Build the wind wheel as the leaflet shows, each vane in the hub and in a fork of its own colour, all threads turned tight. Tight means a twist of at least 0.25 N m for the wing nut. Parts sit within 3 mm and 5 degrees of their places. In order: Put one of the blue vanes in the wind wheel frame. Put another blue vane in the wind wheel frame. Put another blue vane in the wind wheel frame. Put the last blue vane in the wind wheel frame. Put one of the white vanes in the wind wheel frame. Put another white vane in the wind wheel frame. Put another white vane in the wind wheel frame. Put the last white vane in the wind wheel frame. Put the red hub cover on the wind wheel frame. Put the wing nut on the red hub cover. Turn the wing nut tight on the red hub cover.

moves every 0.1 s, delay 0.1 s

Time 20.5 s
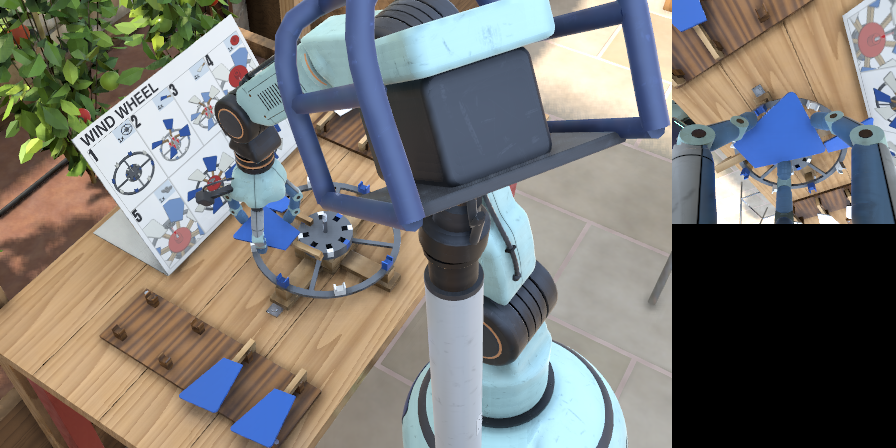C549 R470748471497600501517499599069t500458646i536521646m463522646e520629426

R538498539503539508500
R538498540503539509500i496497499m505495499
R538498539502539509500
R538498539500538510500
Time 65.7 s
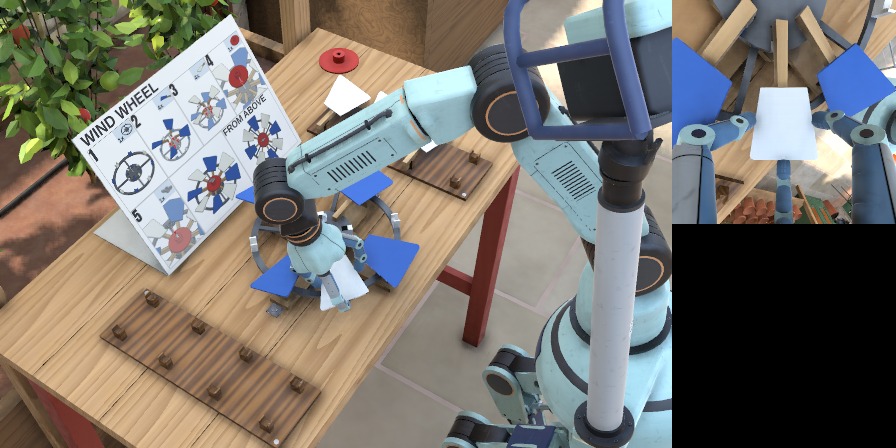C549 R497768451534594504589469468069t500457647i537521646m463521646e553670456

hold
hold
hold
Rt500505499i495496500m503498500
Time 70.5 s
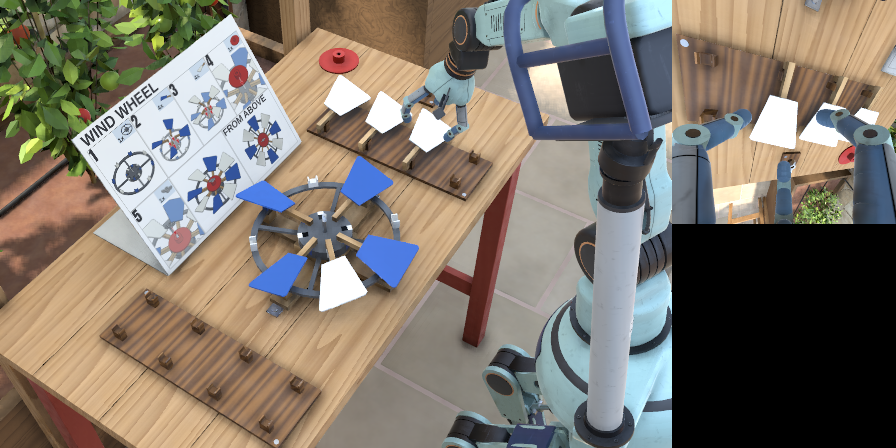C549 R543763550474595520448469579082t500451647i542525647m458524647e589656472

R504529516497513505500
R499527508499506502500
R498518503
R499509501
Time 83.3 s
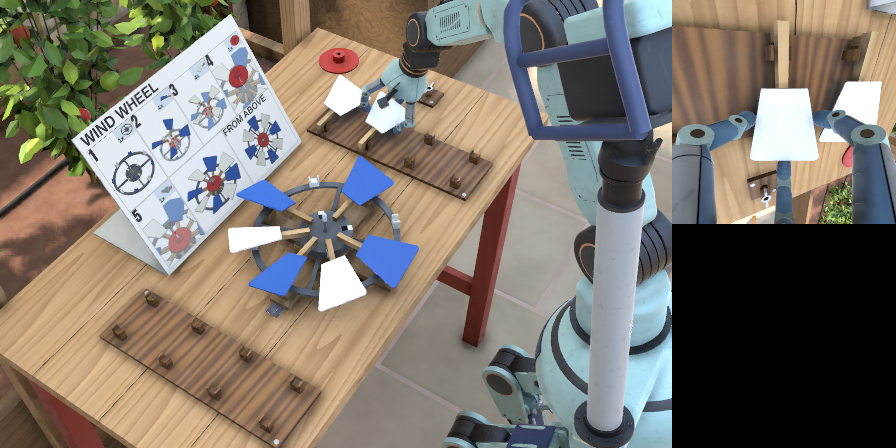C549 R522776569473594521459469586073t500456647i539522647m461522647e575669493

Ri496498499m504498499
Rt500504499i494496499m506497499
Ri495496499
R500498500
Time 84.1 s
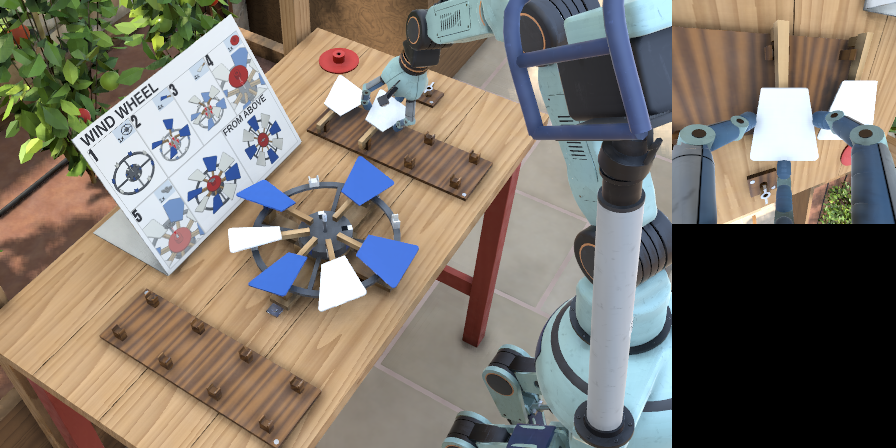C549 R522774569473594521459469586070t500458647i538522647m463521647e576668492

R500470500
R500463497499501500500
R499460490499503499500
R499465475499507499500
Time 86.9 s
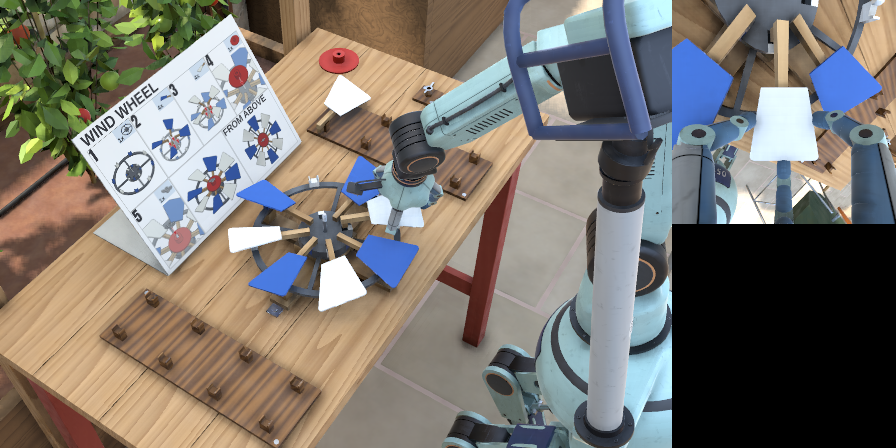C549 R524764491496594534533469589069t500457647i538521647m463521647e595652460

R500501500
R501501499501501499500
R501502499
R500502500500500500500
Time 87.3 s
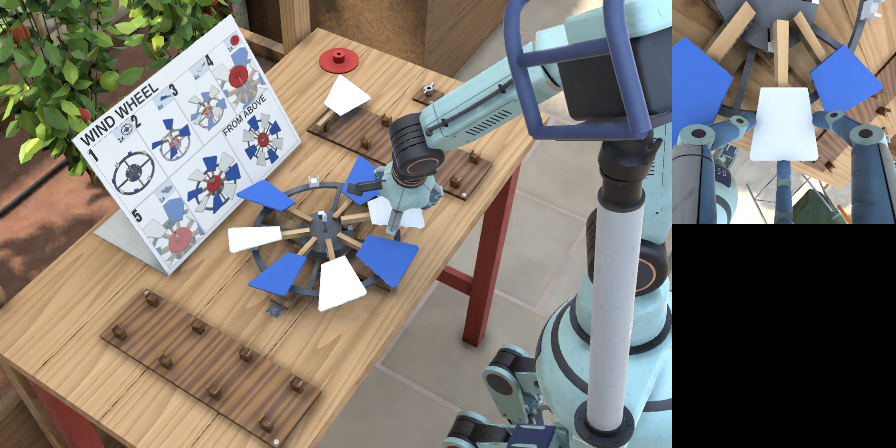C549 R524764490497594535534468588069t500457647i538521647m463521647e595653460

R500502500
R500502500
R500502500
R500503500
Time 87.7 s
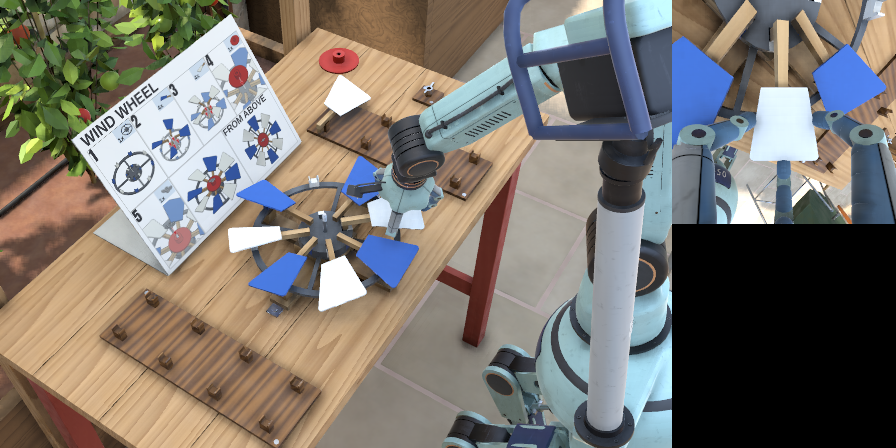C549 R524765490496594535534469589069t500457647i538521647m463521647e594653460

R500504500
R500504500
R500504500
R500504500
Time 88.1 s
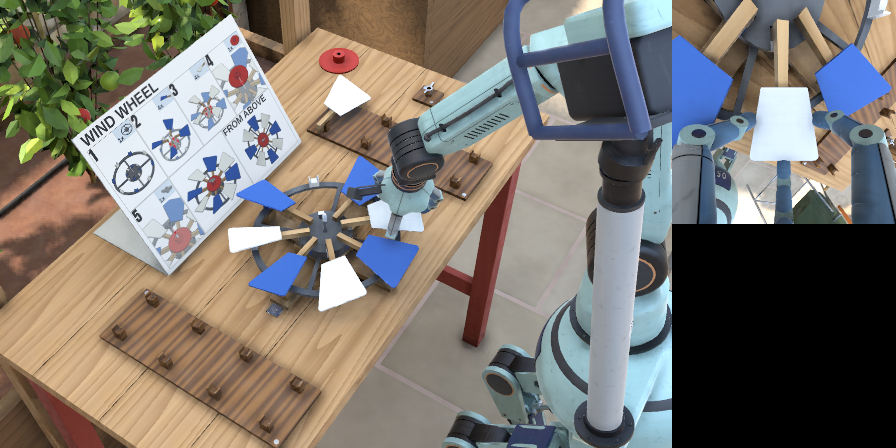C549 R524767490496594535534468589069t500457647i538521647m463521647e593653460

R499503500
R499502500
R500501500
hold
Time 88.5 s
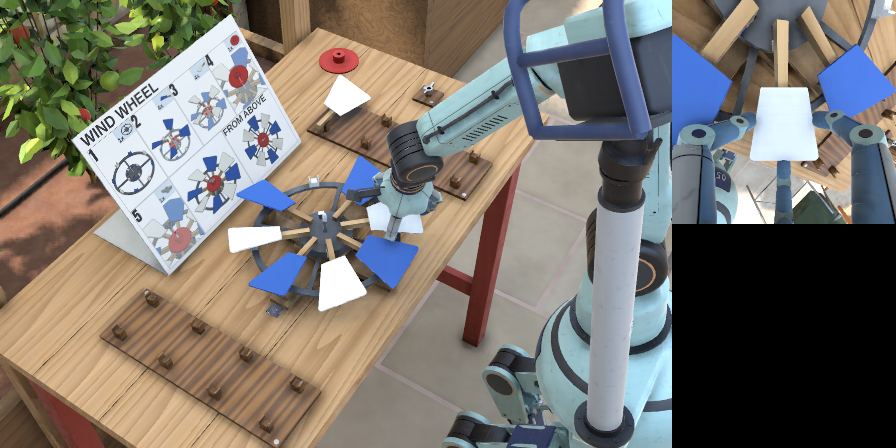C549 R524768490496594534534469589069t500457647i538521647m463521647e592653461

hold
hold
hold
hold
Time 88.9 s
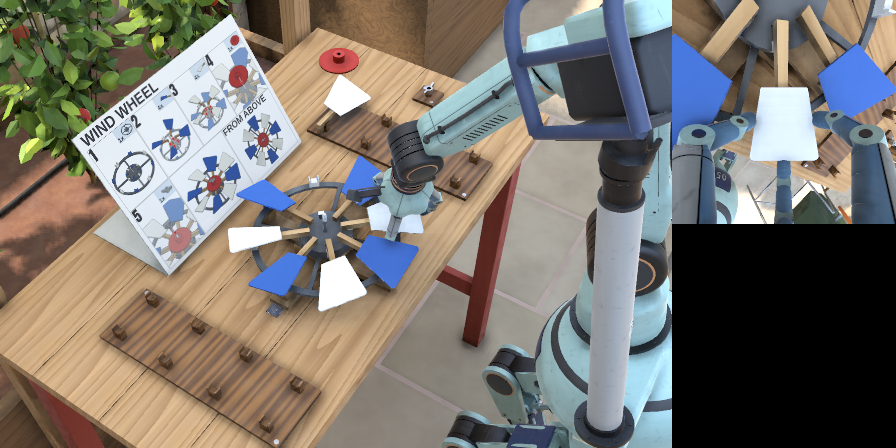C549 R524768490496594534534469589069t500457647i538521647m463521647e592653461

hold
Rt500502500i498498500m502499500
Rt500499500i500500501m501500500
Rt500498500i502501500m498501500
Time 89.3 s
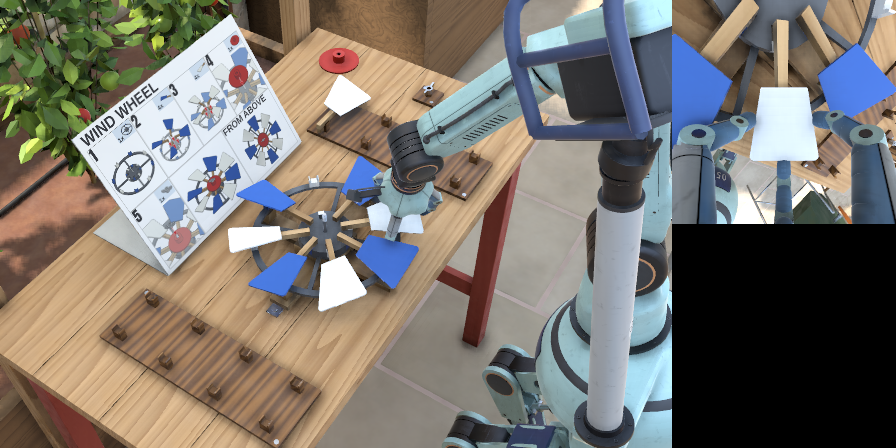C549 R524768490496594534534469589071t500457647i539521647m463521647e592653461

Rt500496500i503502500m496502500
Rt500494500i504503499m494503500
Rt500493500
Rt500494500m497502500
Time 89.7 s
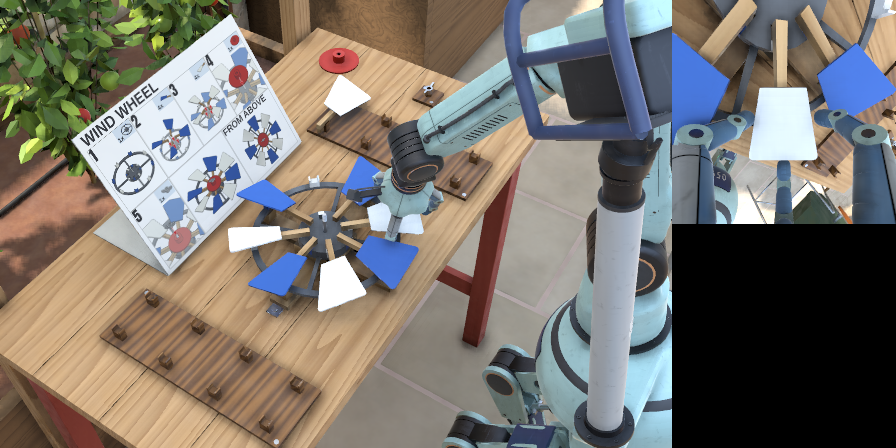C549 R524768491496594534534469589078t500453647i542524647m459523647e592653461

Rm499501500
R500499499
R500497498
R500489495
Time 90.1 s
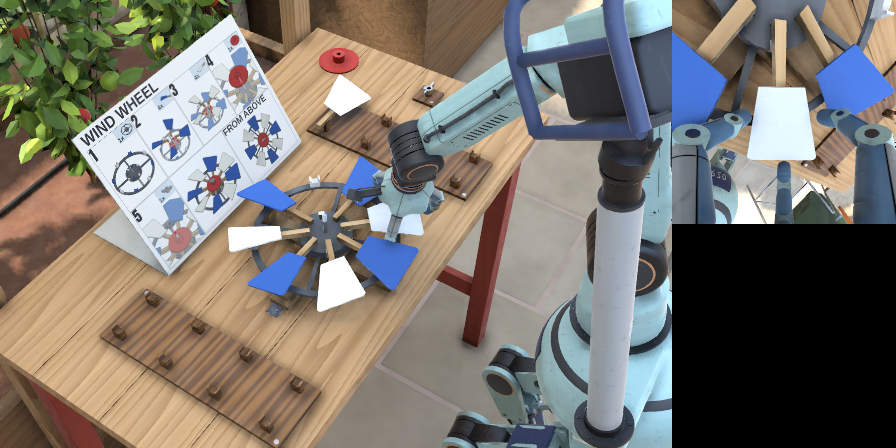C549 R524767490496594534534469589083t500450647i543525646m457525647e593653460

R500479491
R501470490t500501500
R501464492500499500500t500502500
R498467503499496500500
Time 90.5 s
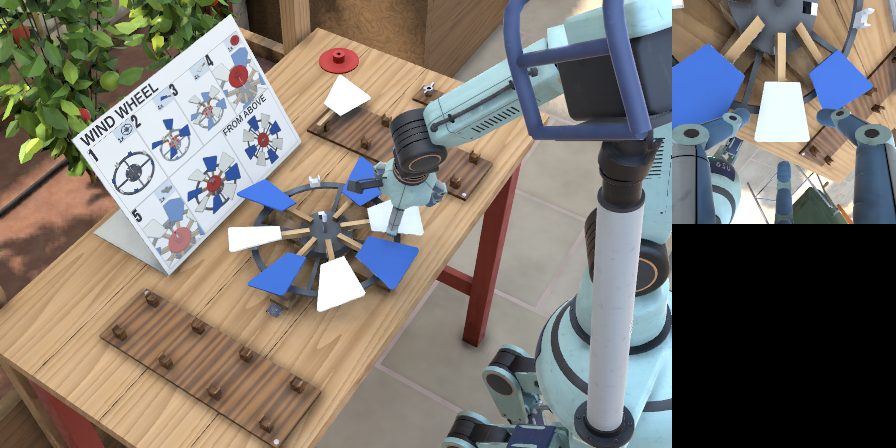C549 R524755486496594535533468589084t500449647i543525646m457525647e601652459

R494476521499493499500
R491488539499490499500t500501500
R489497552499488499500
R488502560499486500500
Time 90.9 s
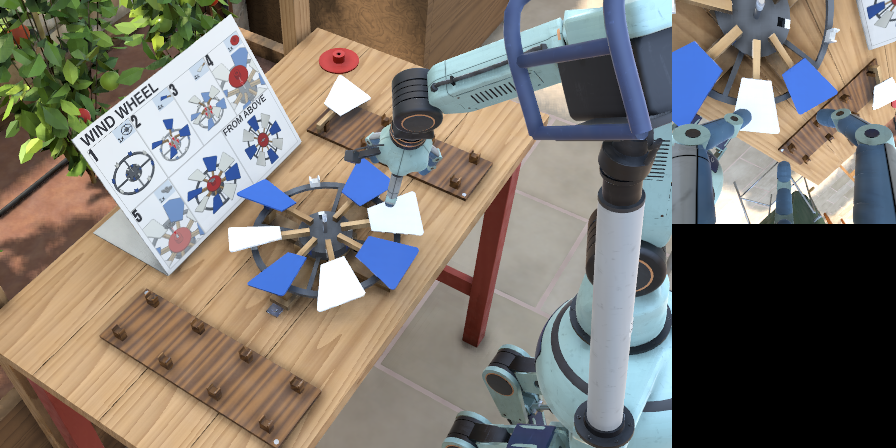C549 R520748501492595531520471593083t500451647i543525646m458525647e600652458

R488505562500485500500
R489505562501486500500
R488504562501486501500
R488505562501486501500
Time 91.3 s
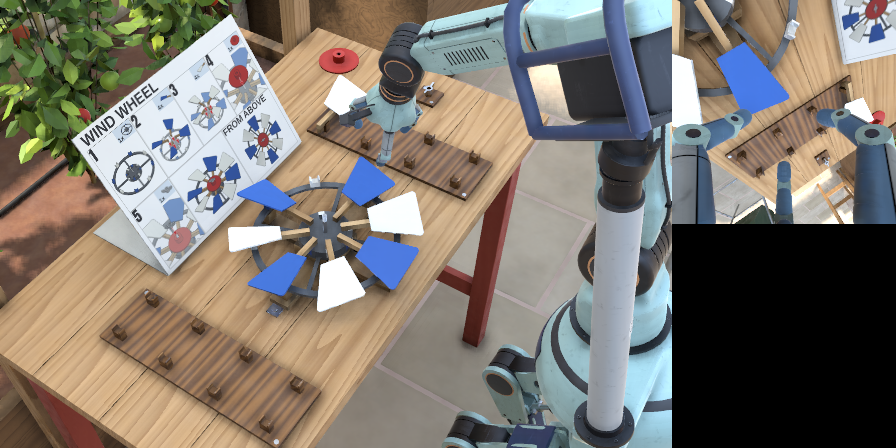C549 R514750528486595527499472596083t500451647i543525646m458525647e588655465

R488505562501486501500
R488505562501485501500
R488506563502485501500
R487510563502486501500
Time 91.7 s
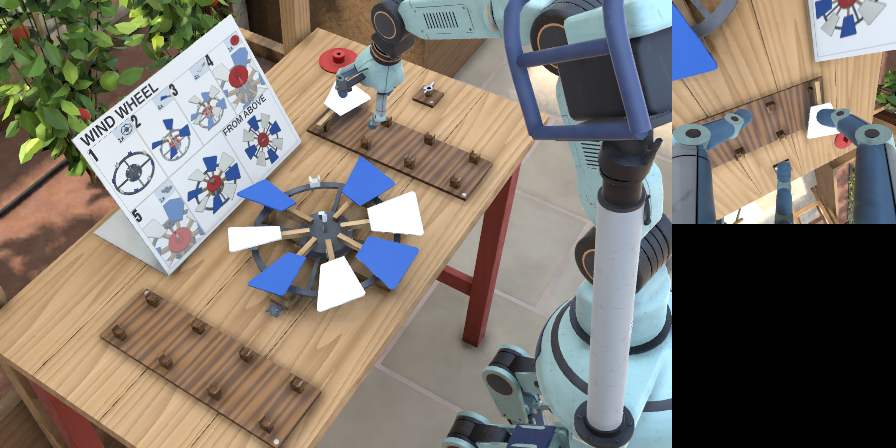C549 R509752555479595524478472593083t500451647i543525646m458525647e577662480

R487516562502486502500
R486525555502488502500
R487535544502491501500i499500500
R489539530502494501500
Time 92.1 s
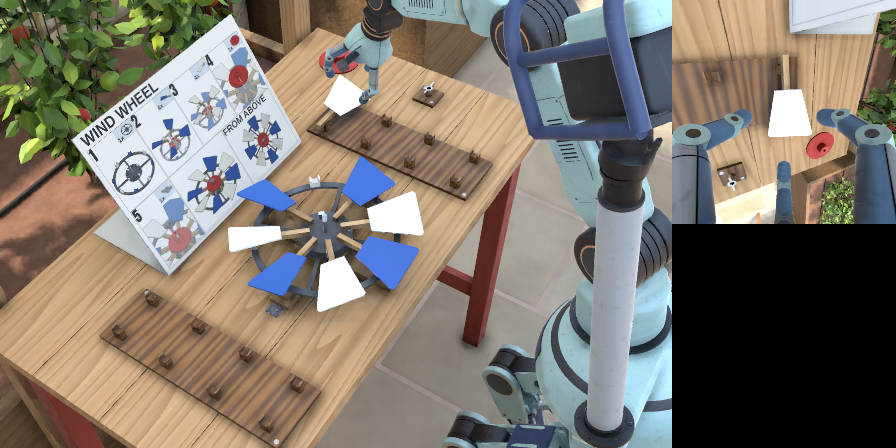C549 R502763579474594520462470587083t500451647i543525646m458525647e568676499

R492537516501497501500
R495528507
R498517502
R499508500
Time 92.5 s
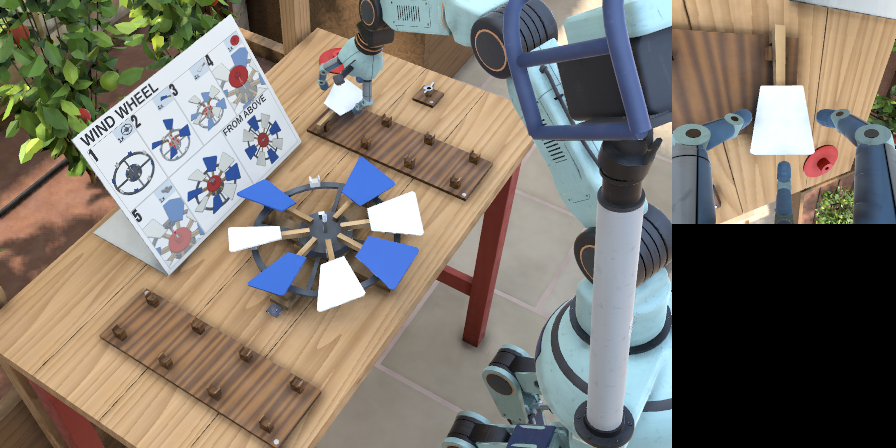C549 R500775584472594520459470586082t500451647i542525646m458525647e564683505

hold
hold
hold
hold
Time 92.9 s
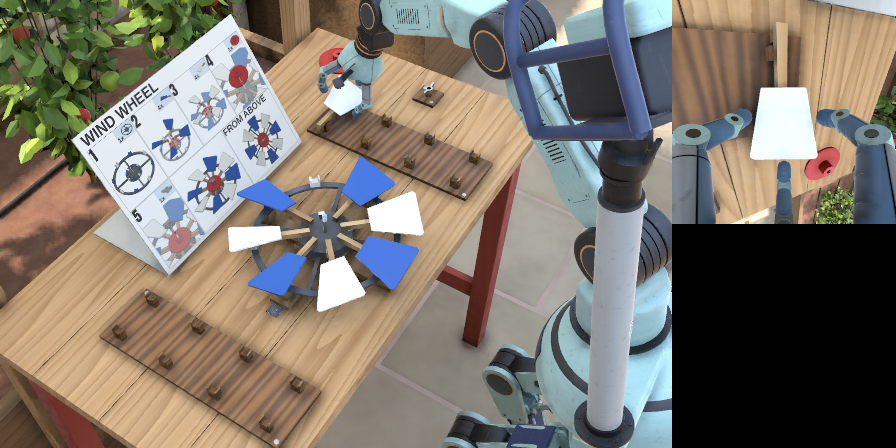C549 R500775584472594520460469586082t500451647i542525646m458525647e564684505

hold
hold
hold
R500501500t500505500i496497500m504497500
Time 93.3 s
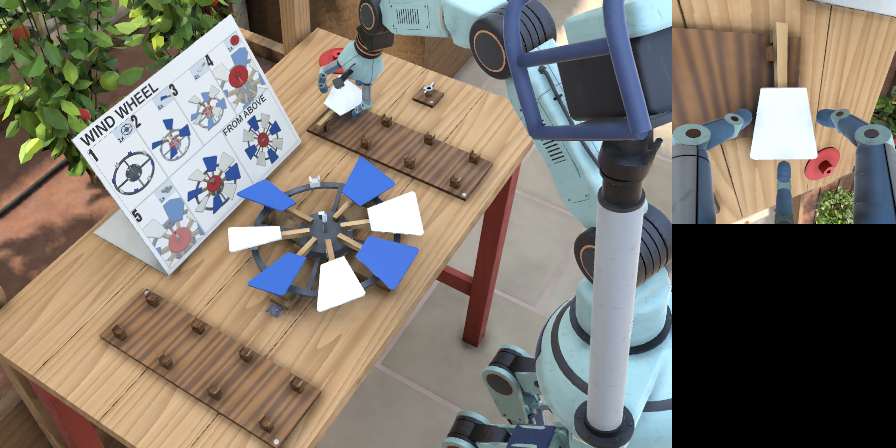C549 R500775584472594520460469586082t500451647i542525646m458525647e564683505

R500502501
R500502501500500499500t500505500i496497500m504497500
Rt500505500i496498500m504498500
Rt500505500i496498500m505498500
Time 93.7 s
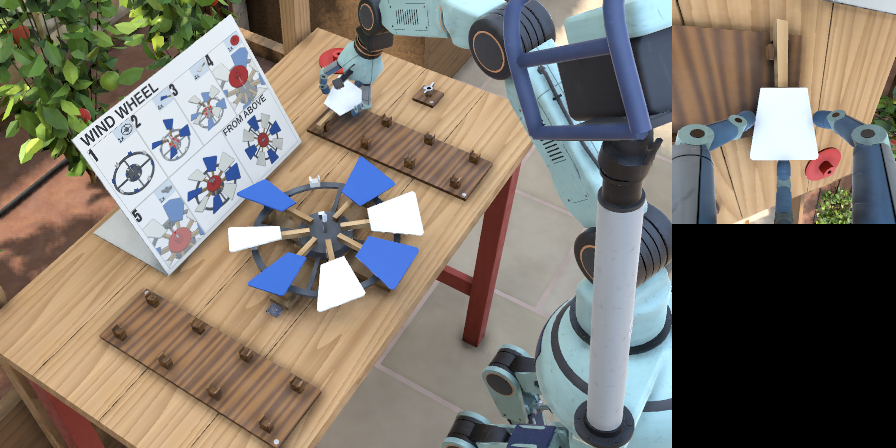C549 R500776584473594520459470586073t500456647i539522646m461522647e564684505

Rt500503499i496498499m504498499
Rt500504499i494496499m505497499
Rt500503499
R500499500
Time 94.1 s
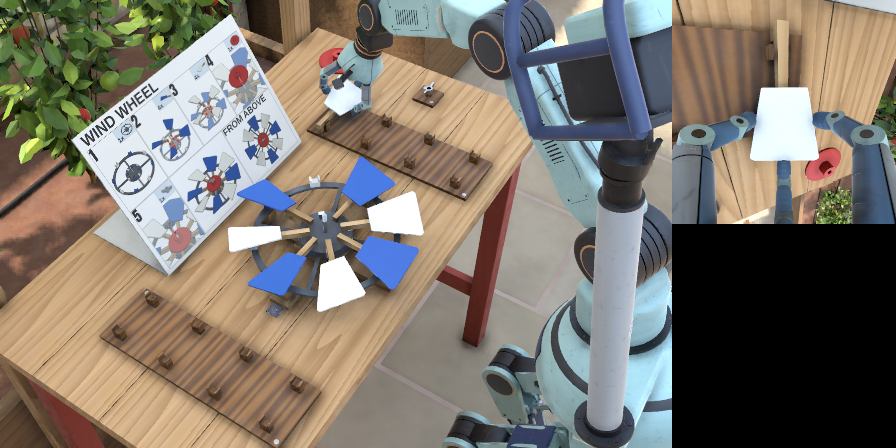C549 R500776584473594520459470586070t500457646i537522646m463521646e564684505

R500497500
R500495500i495496499
R500492500
R500484500
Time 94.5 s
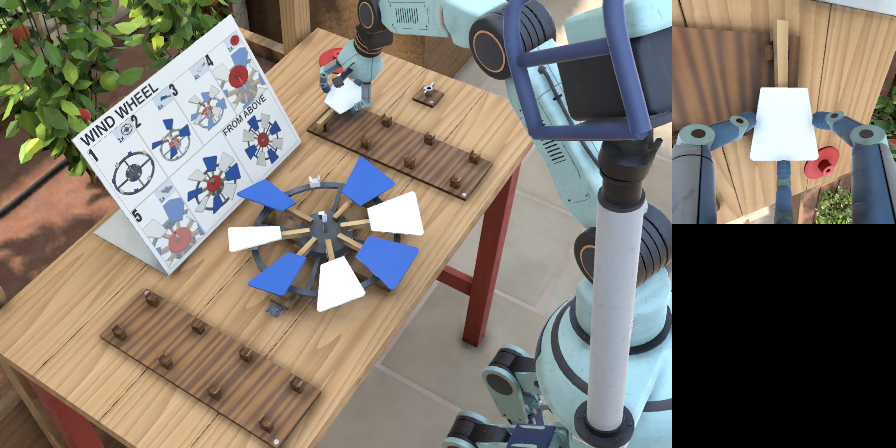C549 R500774584473594520459470586070t500457646i537522646m463521646e564683505

R500476498500499500500
R498475492500497500500
R495478483500495500500
R491485469500490499500
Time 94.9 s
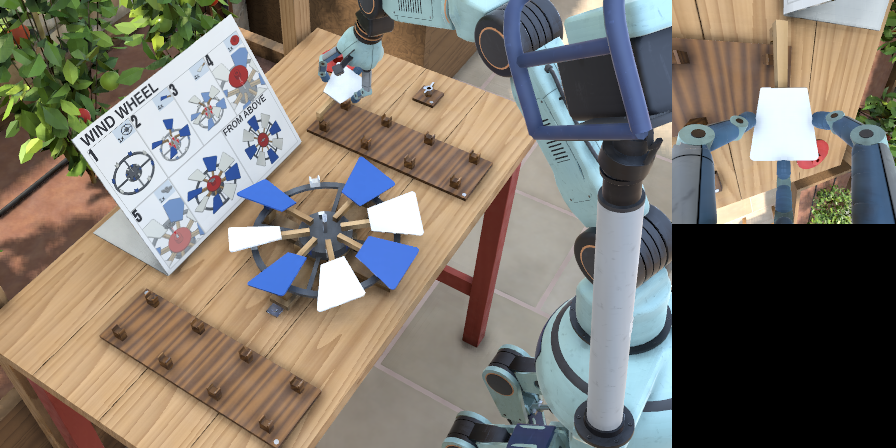C549 R499765581472594520457469585070t500457646i537521646m463521646e565680502

R488491456499485498500
R486495448499482498500
R486496444499481499500
R486496444499481499500
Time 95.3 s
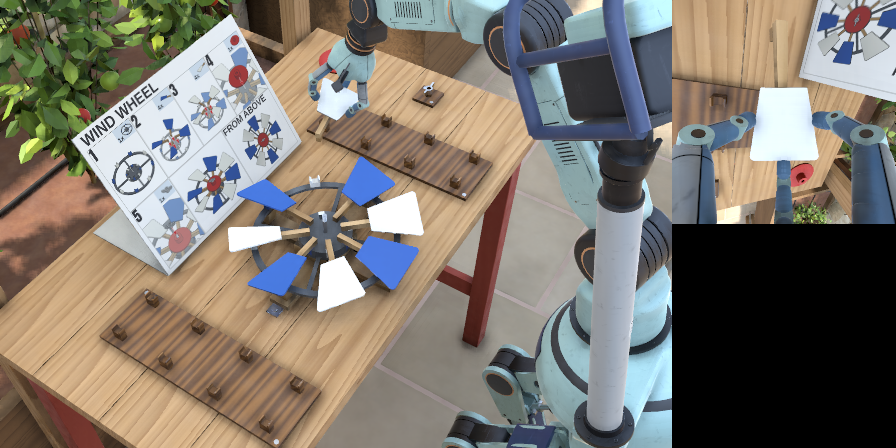C549 R494761558470595512435471570070t500457646i537521646m463521646e568671490

R485495444499480500500
R484495443499480500500
R485496445499481500500
R487498449499482501500
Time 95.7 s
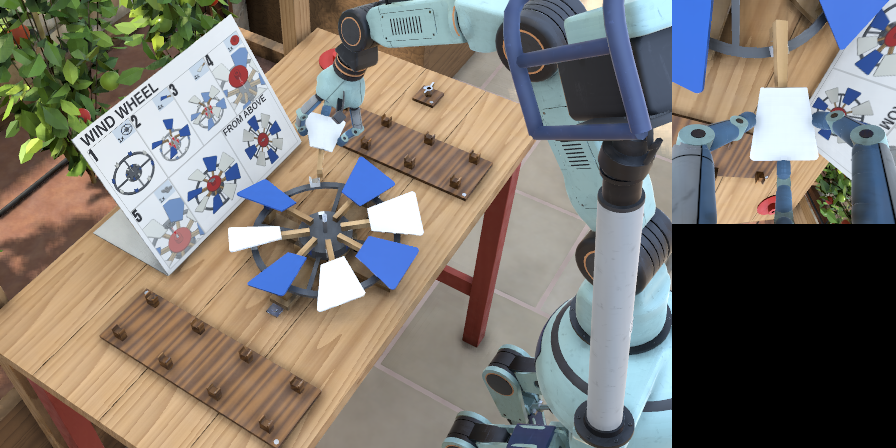C549 R487759533468595503417471548070t500457646i537521646m463521646e570665481

R489501457499485501500
R492508471499490501500
R496513485499495501500
R499513494i496496499
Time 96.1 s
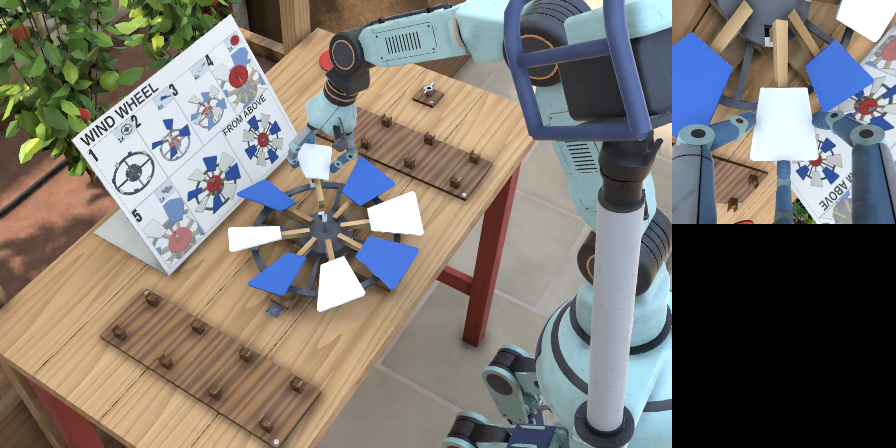C549 R484761519467594497411470535070t500457646i537521646m463521646e570664477

R499508499499499500500
hold
hold
hold
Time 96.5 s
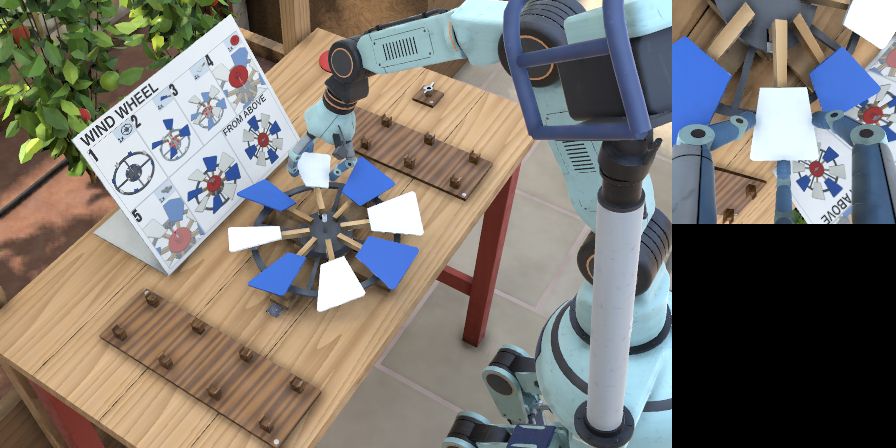C549 R484764518467594496411470534070t500457646i538521646m463521646e569665478

hold
hold
hold
hold
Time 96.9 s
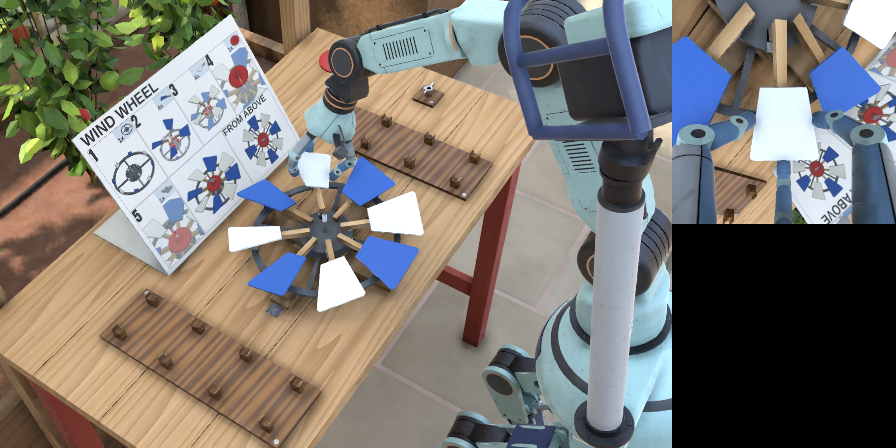C549 R484764518467594496411470534070t500457646i538521646m463521646e569665478

hold
hold
R502502500500502501500
R503503501500503501500
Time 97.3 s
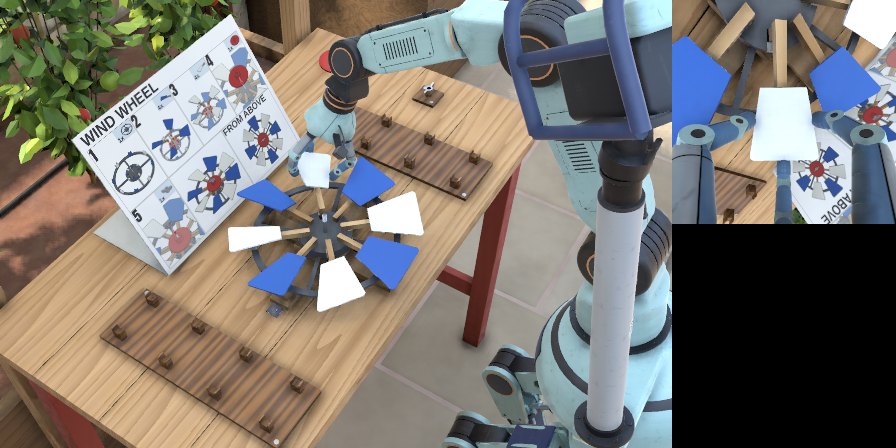C549 R484764518466594496411470535070t500457646i538521646m463521646e569665478

R502502501
R500501500
R500502500
R500502500
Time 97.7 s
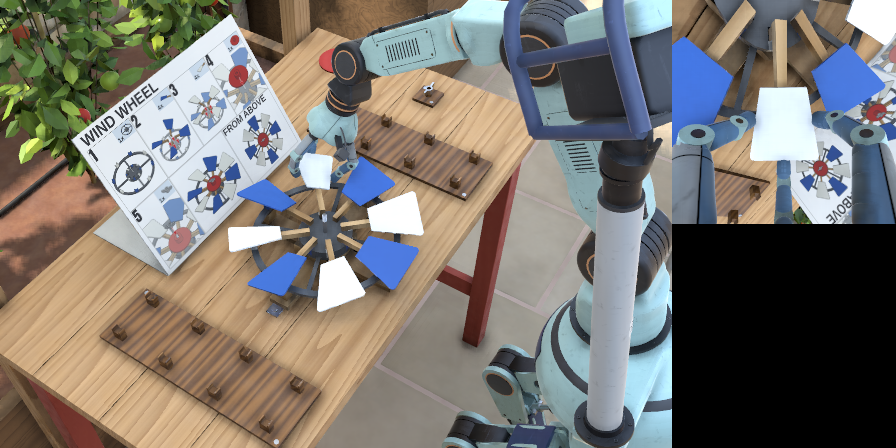C549 R484765519466594497412469536070t500457646i538521646m463521646e569665478

R500503500
R500504499t500504499m503498499
R500504499
R500504500
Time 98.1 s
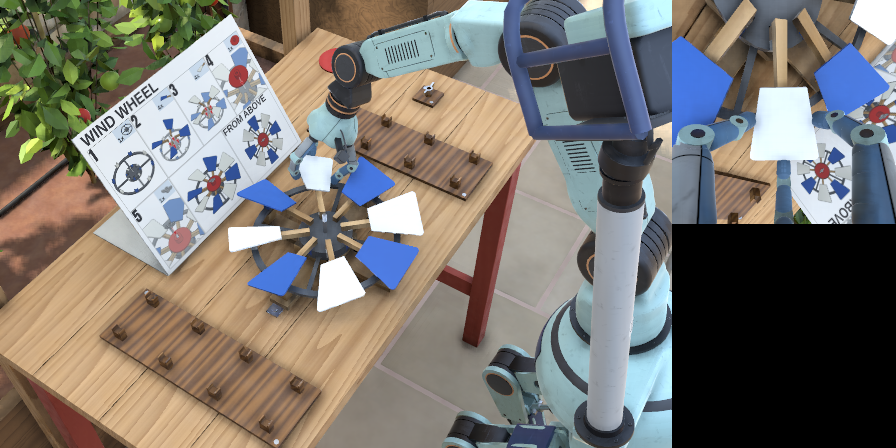C549 R484766518466594496412470536070t500457646i538521646m464521646e569665478

R500504500
R500504500
R500503500
R500502500
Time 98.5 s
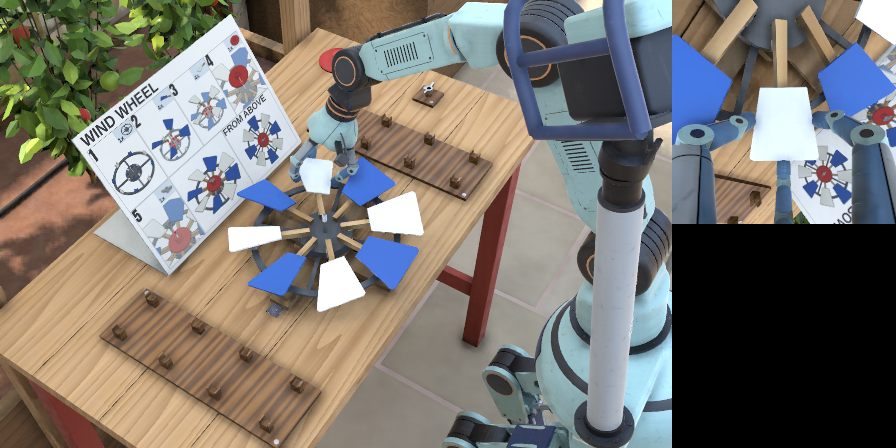C549 R484768518466594496412470536069t500457646i538521646m463521646e568665478

hold
hold
hold
hold
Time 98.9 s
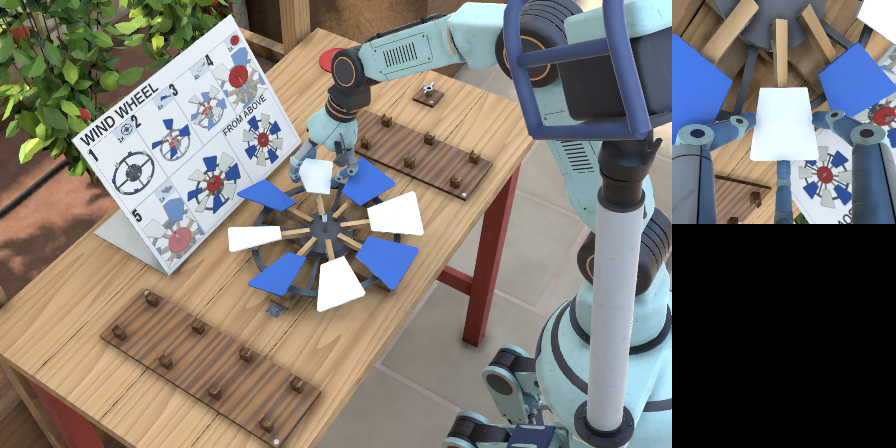C549 R484768518466594496412470536069t500457646i538521646m463521646e568666478

hold
hold
hold
Rt500502500i497498500m501499500
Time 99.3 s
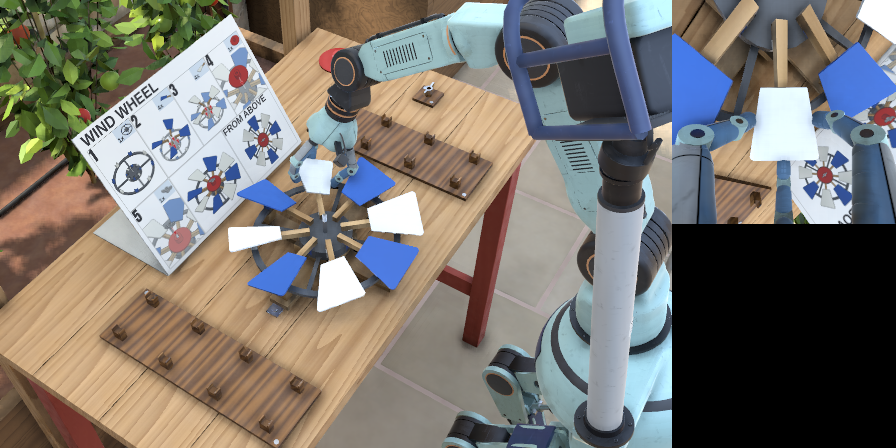C549 R484768518467594496412470536069t500457646i538521646m463521646e568666478

Rt500499500i499500500m500500501
Rt500498500i502501500m498501500
Rt500496500i504502500m497502500
Rt500495500i504502500m496502500
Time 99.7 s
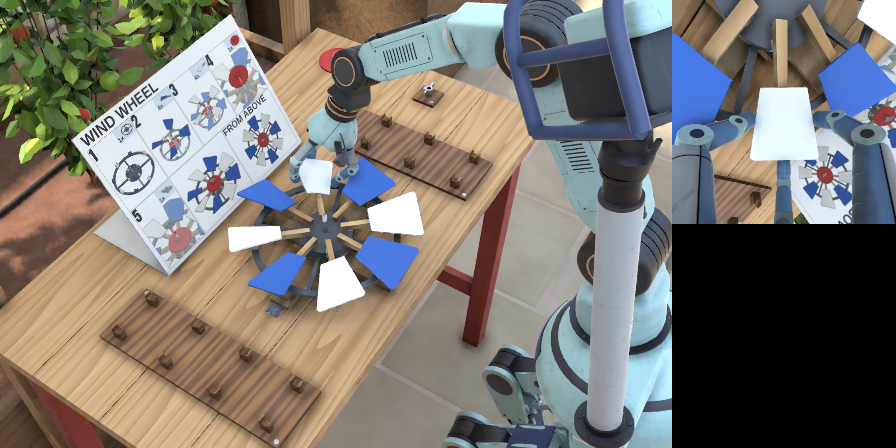C549 R484768518467594496412470536073t500456646i540522646m462522646e568666478

Rm497502500
Rt500496500
Rt500496500
Rt500496500
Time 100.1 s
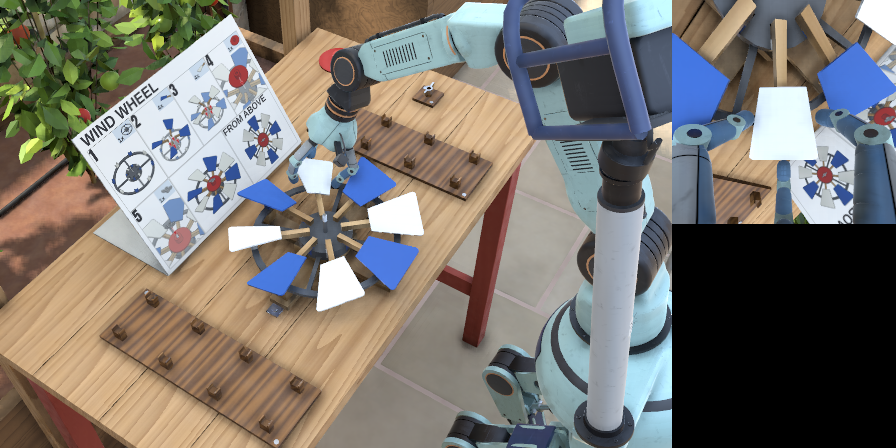C549 R484768518467594496412470536079t500453646i542524646m459523646e568666478

Rt500496500
R501500500t500496500
R502497500
R505489500
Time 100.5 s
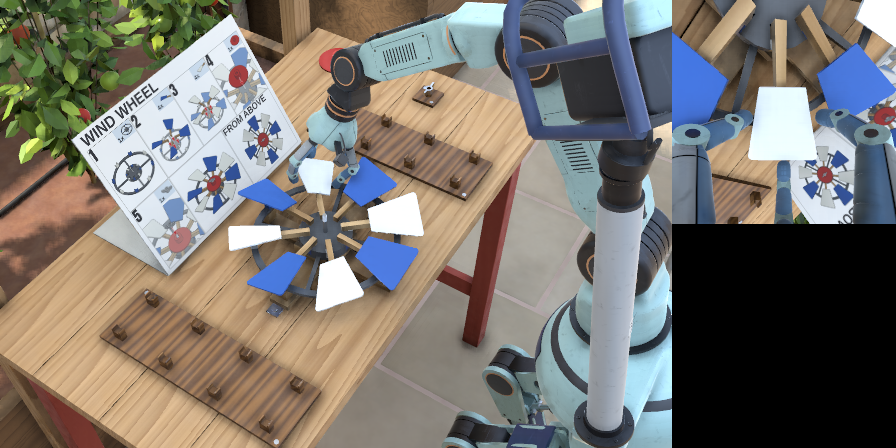C549 R484768518467594496412470536080t500452646i542524646m459523646e568666478

R508480500
R509475504500503501500t500501500m499501500
R509476509499508501500
R508483519496515502500
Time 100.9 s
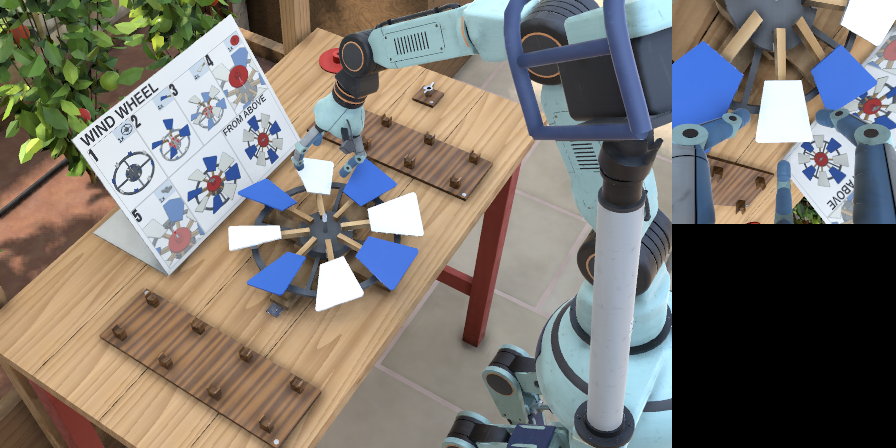C549 R488758520465594498414469542082t500450646i542524646m458524646e574662475

R506493530494525504500i500501500
R504500538492532505500
R503502541491534507500
R504503544490536508500
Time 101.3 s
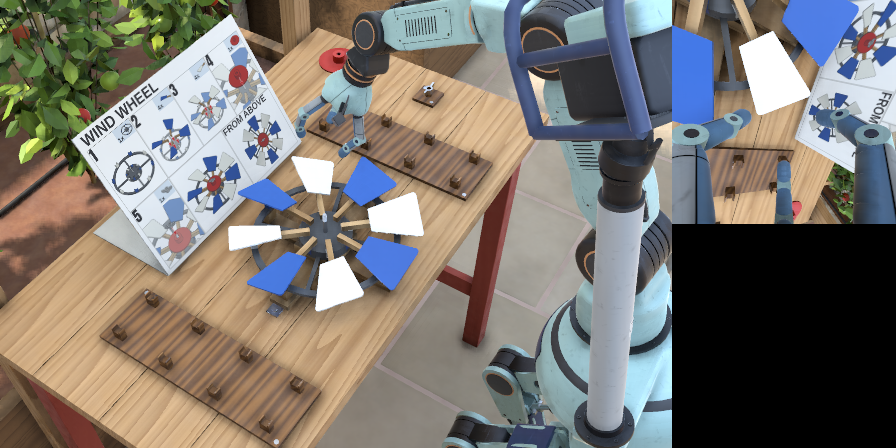C549 R490757536459591504444471577082t500450646i542524646m458524646e574663480

R504503544490537509500
R504504543489536509500
R504504544488535510500
R503503544488534512500
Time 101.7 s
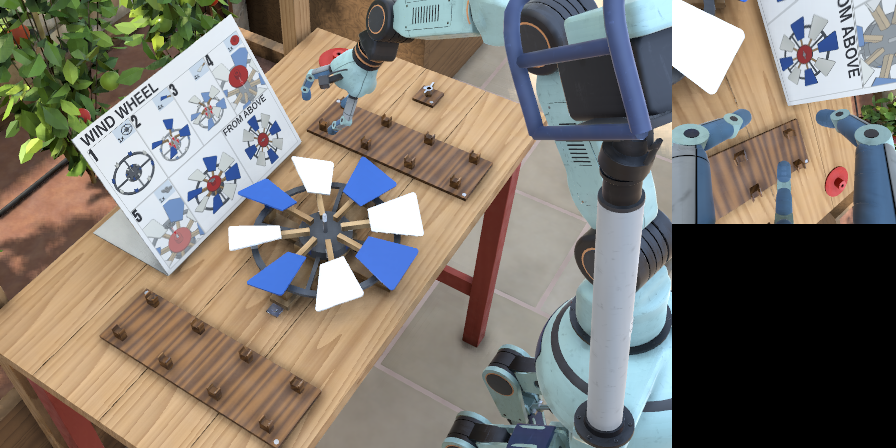C549 R491758556451586513497484599082t500450646i542525646m458524646e572667487

R504503544487534513500
R504503543486533513500
R504503544485533514500
R504503544485532515500
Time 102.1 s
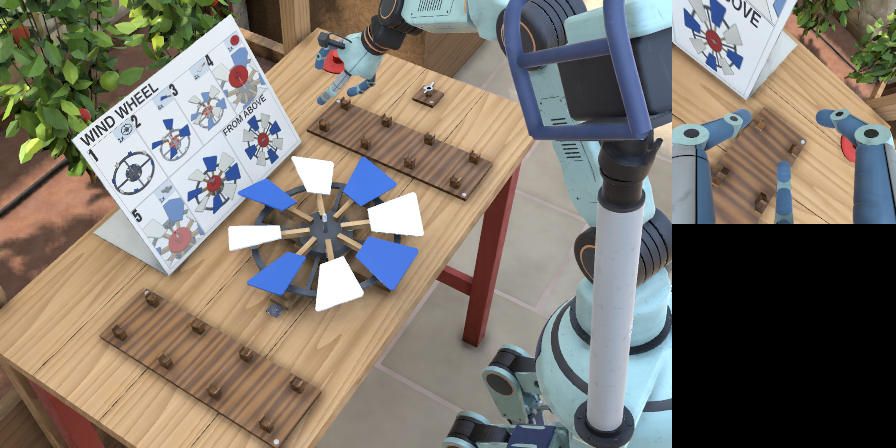C549 R493759576444580521547510587082t500450646i542525646m458524646e571673496

R503503544485532516500
R503503543484531517500
R504503543483530517500
R504503544482529518500
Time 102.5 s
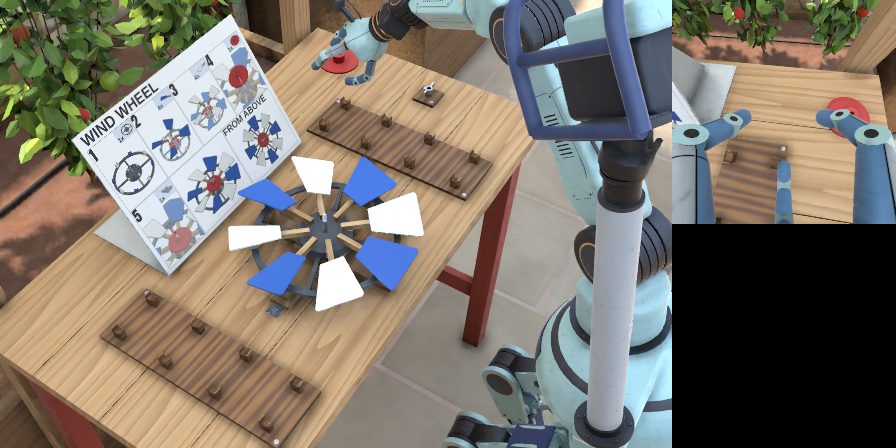C549 R494760595438572530575544550082t500450646i542525646m458524646e571680506

R503504544482528519500
R503504544482527520500
R503503543481526521500
R503507540482524519500
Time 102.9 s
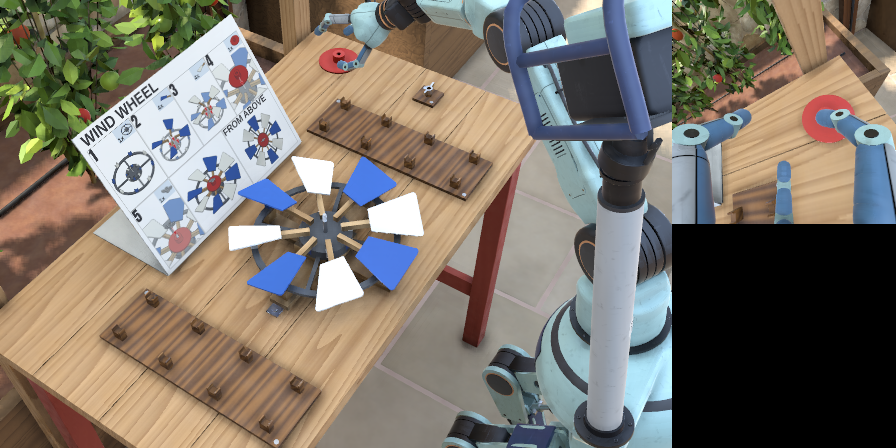C549 R495762615432563537568573500082t500450646i542525646m458524646e571692518

R502513535484520517500
R501519525489514513500
R500525515494508508500
R500522506498504504500
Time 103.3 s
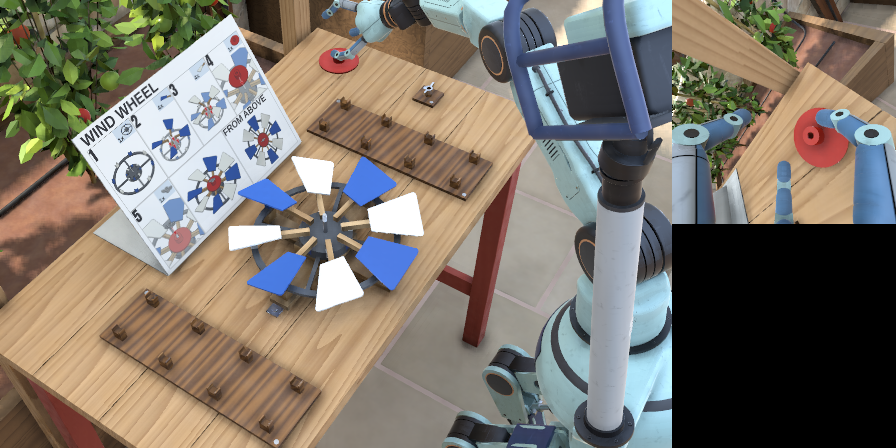C549 R496770627429558541550582472082t500450646i542525646m458524646e571704525

R500514502
R499507500
hold
hold
